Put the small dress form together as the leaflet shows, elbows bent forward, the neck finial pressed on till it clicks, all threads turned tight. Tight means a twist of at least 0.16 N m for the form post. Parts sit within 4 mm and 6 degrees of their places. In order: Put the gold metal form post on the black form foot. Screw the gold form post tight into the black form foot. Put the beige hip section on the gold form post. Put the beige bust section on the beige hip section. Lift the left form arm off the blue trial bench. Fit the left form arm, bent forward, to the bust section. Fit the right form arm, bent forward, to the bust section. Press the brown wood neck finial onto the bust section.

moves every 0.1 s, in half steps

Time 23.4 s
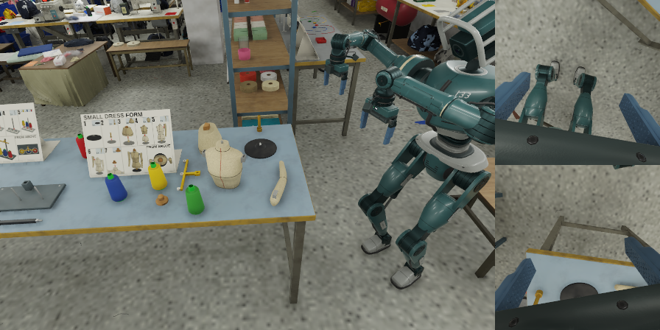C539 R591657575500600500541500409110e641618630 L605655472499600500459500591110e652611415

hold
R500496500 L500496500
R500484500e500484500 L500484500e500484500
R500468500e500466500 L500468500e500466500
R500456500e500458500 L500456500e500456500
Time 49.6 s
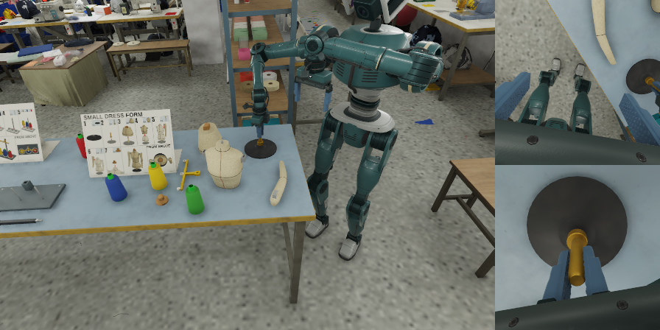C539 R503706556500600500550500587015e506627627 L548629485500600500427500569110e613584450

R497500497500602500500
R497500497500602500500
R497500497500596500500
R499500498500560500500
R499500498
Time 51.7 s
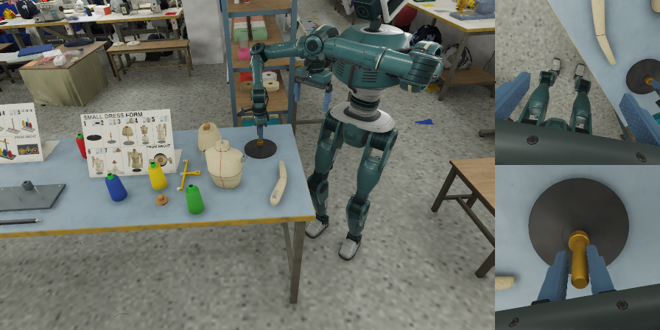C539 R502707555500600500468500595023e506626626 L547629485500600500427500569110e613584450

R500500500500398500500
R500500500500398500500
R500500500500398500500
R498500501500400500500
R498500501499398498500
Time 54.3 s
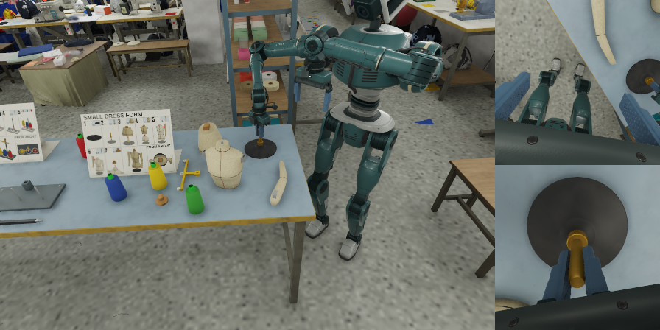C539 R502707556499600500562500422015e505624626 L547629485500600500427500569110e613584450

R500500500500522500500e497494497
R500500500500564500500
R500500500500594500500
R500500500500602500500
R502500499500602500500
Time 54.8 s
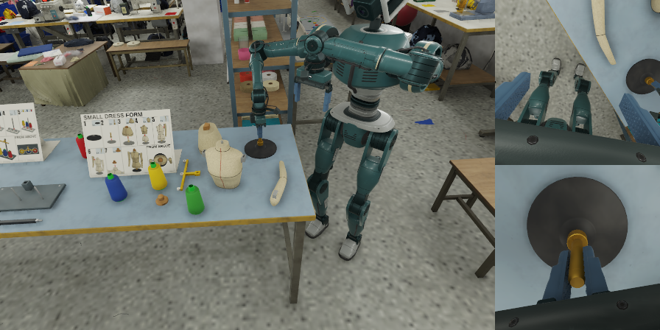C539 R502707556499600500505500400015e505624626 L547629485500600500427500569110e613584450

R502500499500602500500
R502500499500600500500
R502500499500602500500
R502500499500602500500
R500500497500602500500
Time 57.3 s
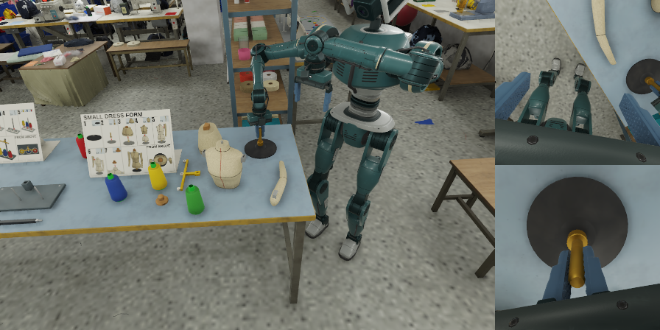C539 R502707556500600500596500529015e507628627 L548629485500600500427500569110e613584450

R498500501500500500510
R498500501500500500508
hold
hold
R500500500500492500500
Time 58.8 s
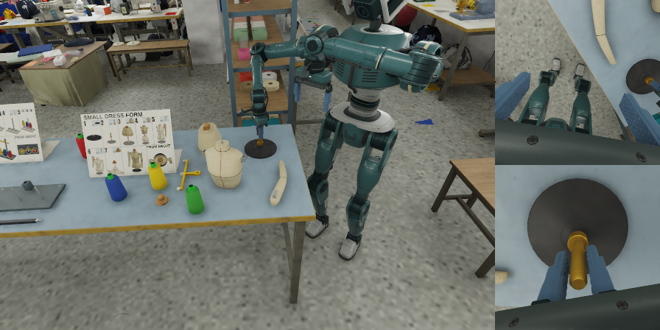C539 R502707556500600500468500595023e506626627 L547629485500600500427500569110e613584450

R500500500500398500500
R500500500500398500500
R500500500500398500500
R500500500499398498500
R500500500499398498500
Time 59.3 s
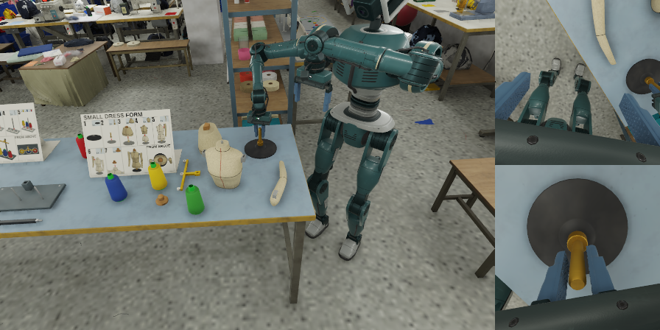C539 R502707556500600500401500517023e506626626 L547629485500600500427500569110e613584450

R500500500500400500500e496490498
R500500500500398500500
R500500500500398500500
R501500502500398500500
R500500500500398500500
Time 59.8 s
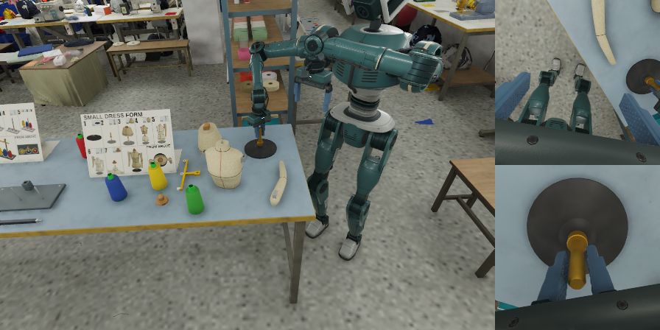C539 R502707556500600501431500427023e505624626 L547629485500600500427500569110e613584450

R499500498500400500500
R499500498500398500500
R500500500499398498500
R501500502499398498500
R500500500500398500500
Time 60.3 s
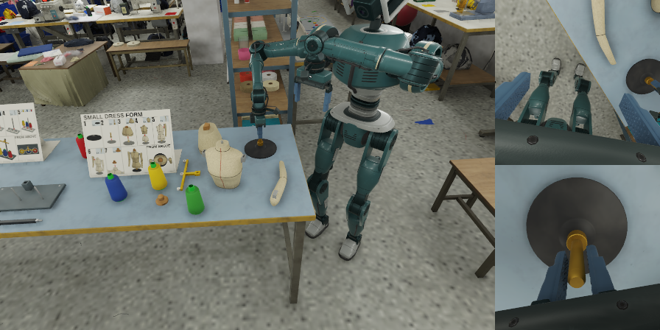C539 R502707556500600500512500401023e505624626 L547629485500600500427500569110e613584450

R500500500500406500500
R500500500500442500500
hold
hold
R500500500500500500477
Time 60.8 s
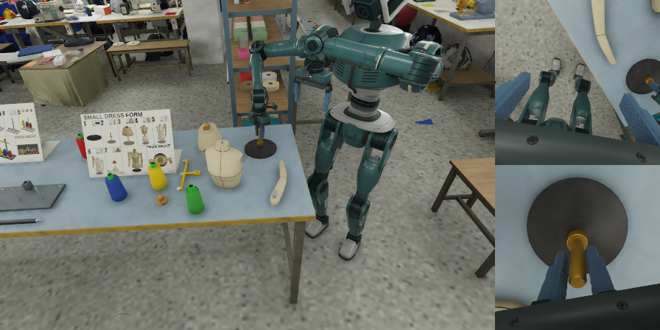C539 R502707556500600500562500422023e505624626 L547629485500600500427500569110e613584450

hold
hold
R500500500
R500500500500508500500
R500500500500544500500
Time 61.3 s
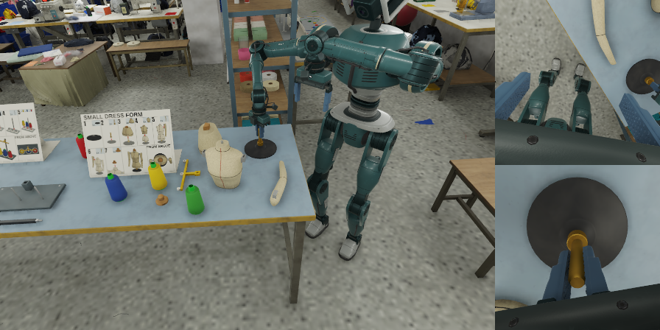C539 R502707556500600500561500420015e505624626 L547629485500600500427500569110e613584450

R500500500500582500500
R500500500500598500500e499496498
R500500500500602500500
R500500500500602500500
R502500499500602500500
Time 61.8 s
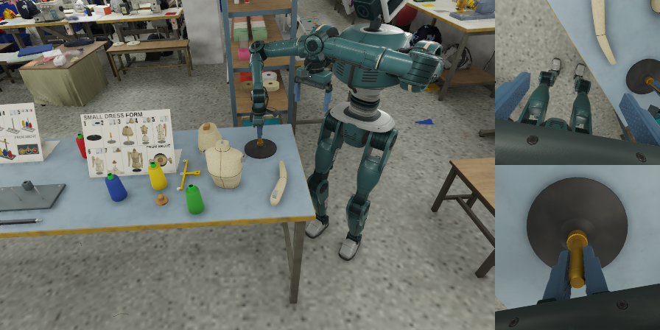C539 R502707556500600500486500401015e505624626 L547629485500600500427500569110e613584450

R502500499500602500500
R502500499500602500500
R500500497500602500500
R500500497500602500500
R500500497500602500500
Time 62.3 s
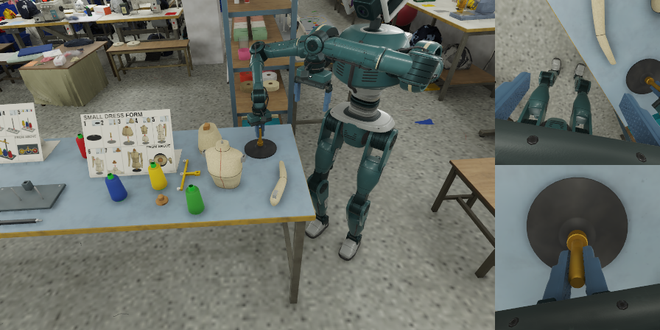C539 R502707556500600500406500466015e506625626 L547629485500600500427500569110e613584450

R500500497500602500500
R500500497500602500500
R500500497500600500500
R499500498500602500500e497498497
R497500497500602500500
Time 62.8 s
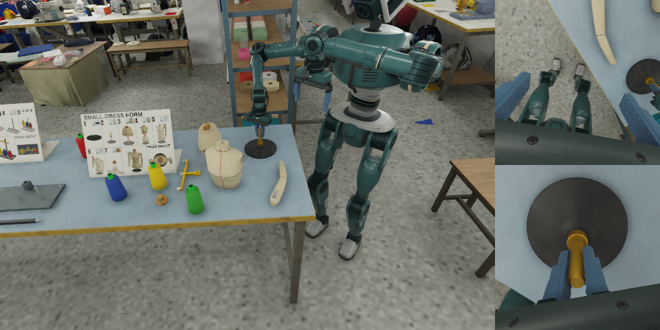C539 R502707556500600500419500559015e506626627 L547629485500600500427500569110e613584450

R497500497500602500500
R497500497500602500500
R497500497500602500500
R497500497500602500500
R497500497500602500500
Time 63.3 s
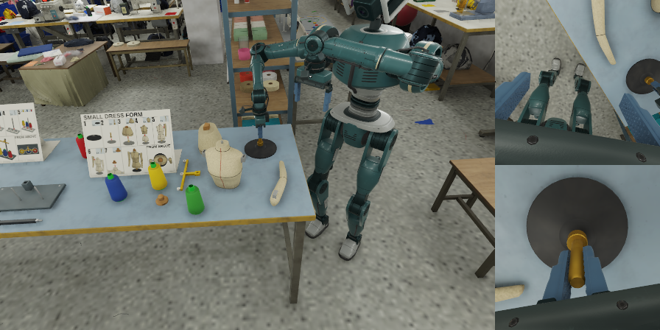C539 R503707556500600500503500600015e506627627 L547629485499600500427500569110e613584450

R497500500500602500500
R497500500500602500500
R497500500500602500500
R497500500500602500500
R497500500500596500500
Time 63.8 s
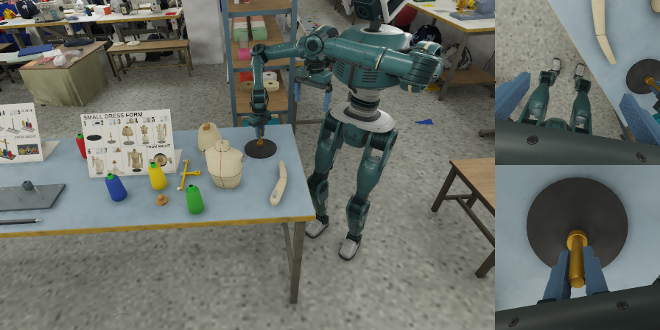C539 R502707556500600500585500553015e507628627 L547629485500600500427500569110e613584450

R497500500500560500500
hold
hold
hold
R497500500500500500510
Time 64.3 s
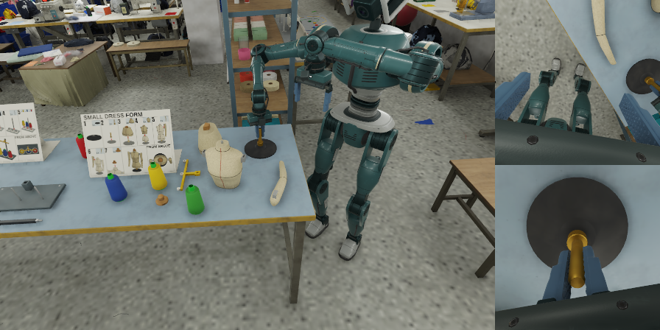C539 R502707556500600500596500529015e507628627 L547629485500600500427500569110e613584450

R497500500500500500508
hold
hold
R503500500500476500500e497490500
R501500502500434500500
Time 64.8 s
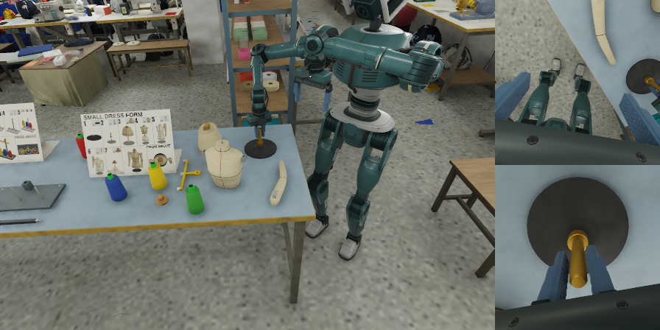C539 R502707556500600500593500536023e507628627 L547629485500600500427500569110e613584450

R500500500500406500500
R500500500500400500500
R500500500499400498500
R500500500500398500500
R500500500500398500500
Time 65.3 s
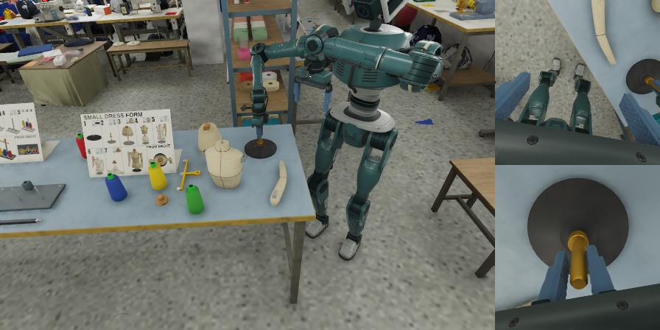C539 R502707556500600500526500596023e506627627 L547629485500600500427500569110e613584450

R500500500500398500500
R500500500500398500500
R500500500500398500500
R500500500500398500500
R500500500500398500500
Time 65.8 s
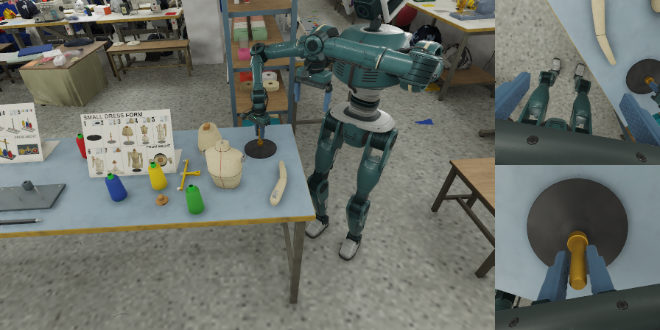C539 R502707556500600501427500569023e506627626 L547629485500600500427500569110e613584450

R500500500499398498500
R500500500499398498500e496490498
R498500501498400501500
R500500500498400501500
R501500502500398500500
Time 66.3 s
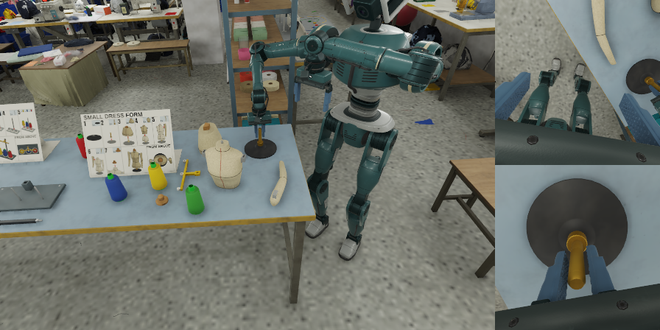C539 R502707556500600500402500478023e506625626 L547629485500600500427500569110e613584450

R500500500500398500500
R500500500500398500500
R500500500500398500500
R500500500500398500500
R500500500500398500500
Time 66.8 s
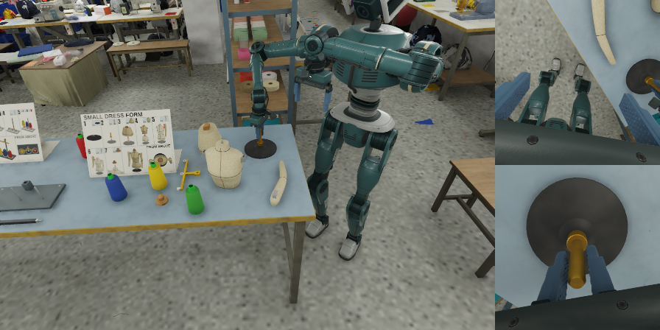C539 R502707556499600500464500407023e505625626 L547629485500600500427500569110e613584450

R500500500500398500500
R500500500500398500500
R500500500500400500500e496492495
R500500500500400500500
R500500500500422500500
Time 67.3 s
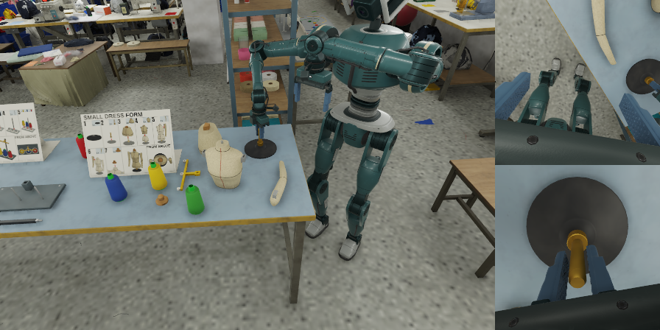C539 R502707556499600500555500416023e505623626 L547629485500600500427500569110e613584450

R502500499500462500500
hold
R500500500
R500500500500502500477
hold
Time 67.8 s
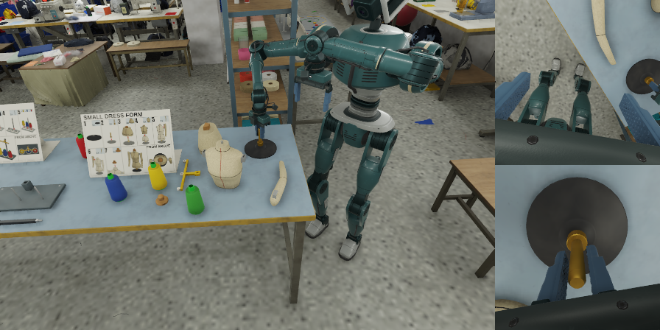C539 R502707556499600500562500422023e505623626 L547629485500600500427500569110e613584450

R500500500500500500500
hold
hold
hold
R500500500500524500500
R500500500500564500500
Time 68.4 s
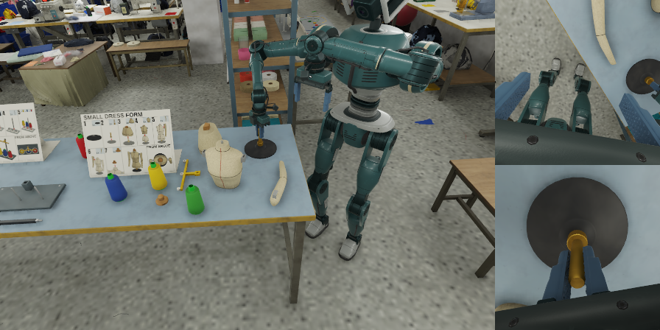C539 R502707556499600500556500417015e505623626 L547629485500600500427500569110e613584450

R500500500500592500500
R500500500500600500500
R500500500500602500500
R500500500500602500500
R500500500500602500500
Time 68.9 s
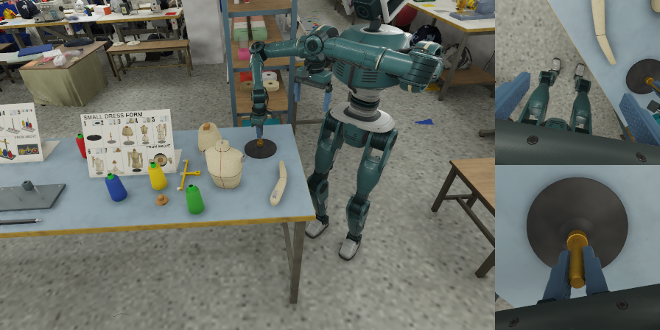C539 R502707556499600500467500406015e505624626 L547629485500600500427500569110e613584450

R502500499500602500500
R500500497500602500500
R500500497500602500500
R500500497500602500500e499498498
R499500498500602500500
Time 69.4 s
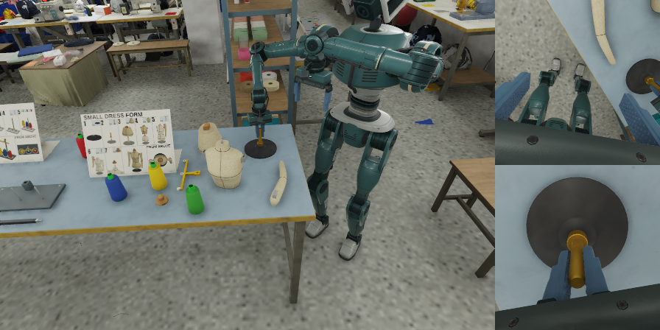C539 R502707556500600501401500485015e506625626 L547629485500600500427500569110e613584450

R499500498500602500500
R499500498500602500500
R499500498500602500500
R499500498500602500500
R499500498500602500500
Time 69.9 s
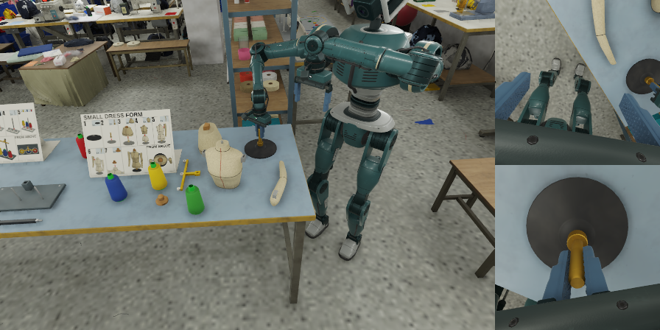C539 R502707556500600501432500573015e506626627 L547629485500600500427500569110e613584450

R499500498500602500500
R497500497500602500500
R499500498500602500500
R499500498500602500500
R499500498500602500500e497496497
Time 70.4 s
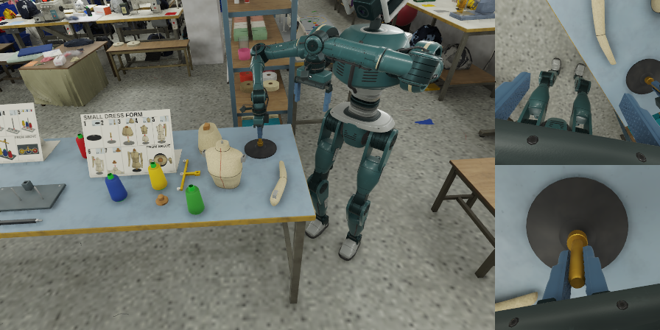C539 R503707556500600500523500597015e507627627 L547629485500600500427500569110e613584450

R499500498500602500500
R497500500500602500500
R497500500500602500500
R497500500500602500500
R497500500500578500500
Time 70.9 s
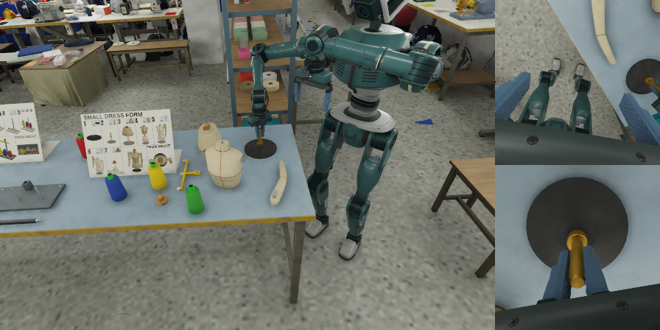C539 R502708556500600500593500537015e507627627 L547629485500600500427500569110e613584450

R497500500500536500500
hold
hold
R497500500500500500510
R497500500500500500508
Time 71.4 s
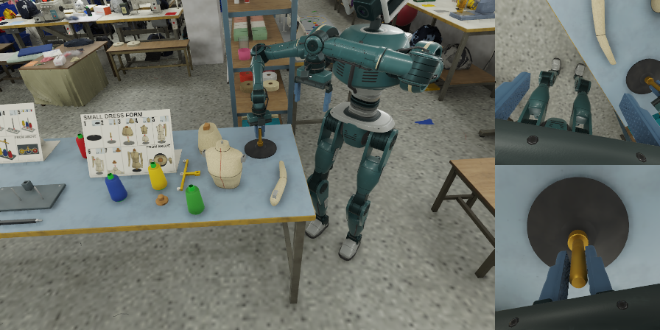C539 R502708556500600500596500529024e507628627 L547629485500600500427500569110e613584450

R500500500
hold
R501500502500492500500
R500500500500456500500
R500500500500418500500
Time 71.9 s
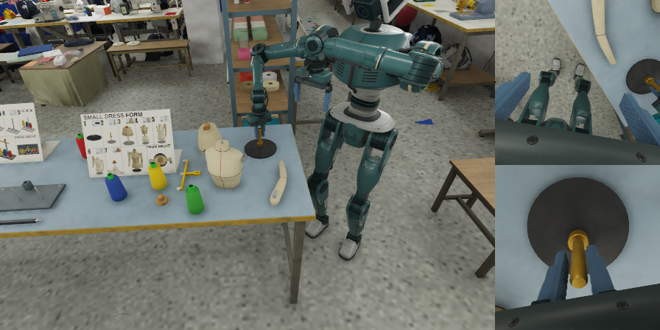C539 R502707556500600500586500550023e507628627 L547629485500600500427500569110e613584450

R500500500500402500500
R501500502500400500500
R501500502500398500500
R500500500500398500500
R499500498500398500500
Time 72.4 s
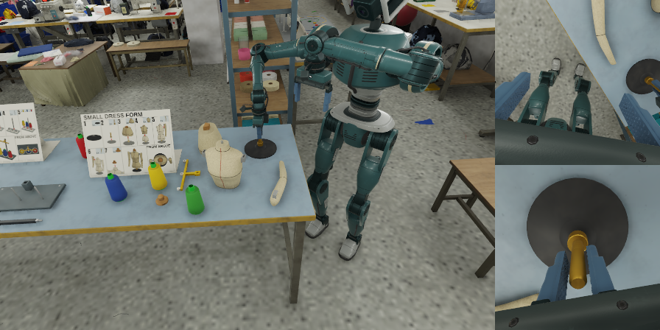C539 R502707556501600500507500600023e507627627 L547629485500600500427500569110e613584450

R500500500500398500500
R500500500500398500500e496490498
R500500500500398500500
R500500500500398500500
R500500500500398500500
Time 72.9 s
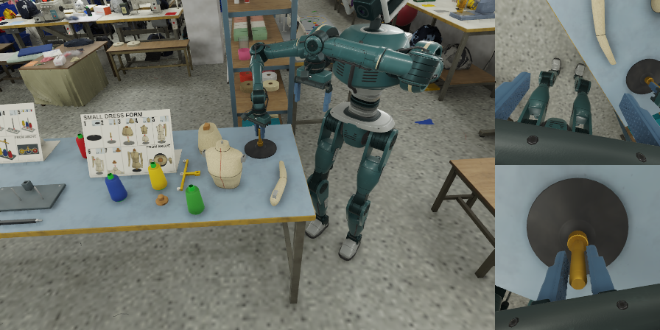C539 R502707556500600501421500561023e506626626 L547629485500600500427500569110e613584450

R500500500499400498500
R500500500499398498500
R498500501498398501500
R500500500498398501500
R500500500500398500500
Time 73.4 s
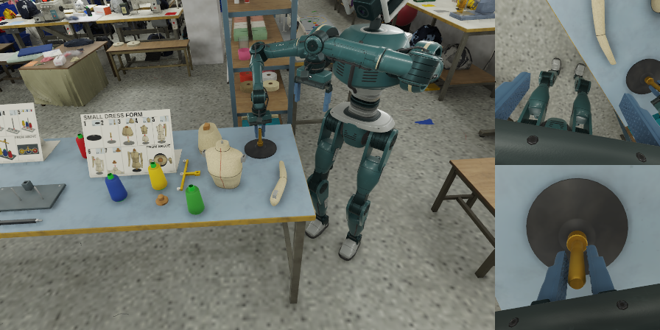C539 R502707556500600500402500478023e506625626 L547629485500600500427500569110e613584450

R500500500500398500500
R500500500500400500500
R500500500500400500500
R500500500500398500500e496490498
R500500500500398500500
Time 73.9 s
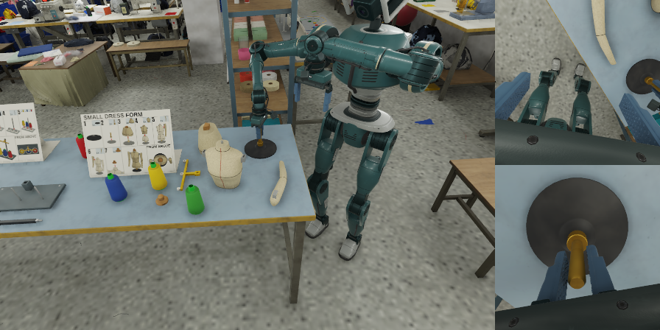C539 R502707556499600500473500404023e505624626 L547629485500600500427500569110e613584450

R500500500500398500500
R500500500500398500500
R500500500500398500500
R500500500500406500500
R500500500500442500500
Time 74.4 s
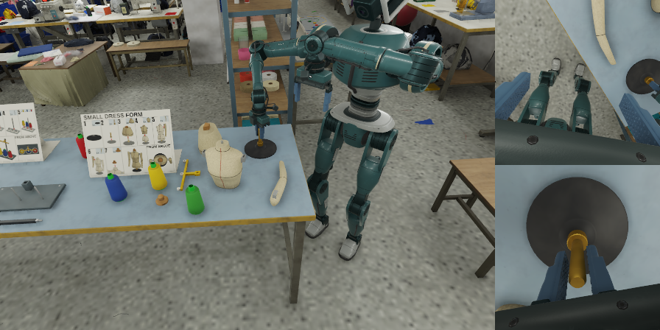C539 R502707556500600500559500420023e505624626 L547629485500600500427500569110e613584450

R500500500500480500500
hold
R500500500500500500477
hold
hold
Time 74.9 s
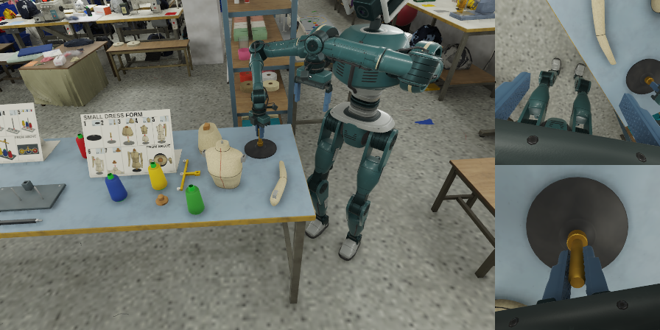C539 R502707556500600500563500422016e505624626 L547629485500600500427500569110e613584450

hold
R500500500500508500500
R500500500500544500500
R500500500500582500500
R500500500500598500500
